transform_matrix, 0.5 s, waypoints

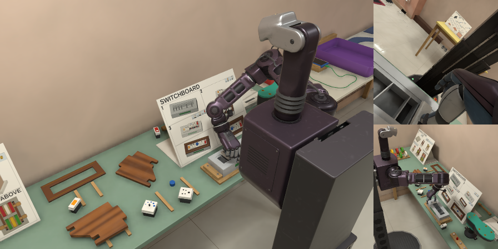R 341 -126 865, 1 0 -100, -100 -3 -1, 37, tips 13 5 104, 12 73 105, 5 37 62, -9 34 54, -18 32 49. Base. Camera -311 535 1713, 66 -45 -60, -58 -81 -2
matrix: 0.034 -0.999 0.010 0.341 -0.999 -0.034 0.000 -0.126 0.000 -0.010 -1.000 0.865; gripper: 0.037; thumb: 0.013 0.005 0.104; index: 0.012 0.073 0.105; middle: 0.005 0.037 0.062; ring: -0.009 0.034 0.054; little: -0.018 0.032 0.049
base: 0.000 0.000 0.000

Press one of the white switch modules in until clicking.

matrix: 0.033 -0.999 0.005 0.339 -0.999 -0.033 0.001 -0.126 -0.001 -0.005 -1.000 0.848; gripper: 0.034; thumb: 0.012 0.008 0.105; ring: -0.009 0.034 0.055; little: -0.018 0.033 0.050
